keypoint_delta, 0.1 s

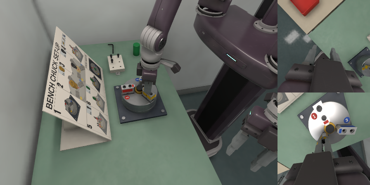R 54 496 431, 0 100 0, 10 0 99, 11. L 267 395 131, -22 94 -27, -78 -1 63, 48. Base. Camera 624, 3 77 63, 100 -4 0

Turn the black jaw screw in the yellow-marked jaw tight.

R499501499492500514509500486 L500500501500500499500500499 B500500500
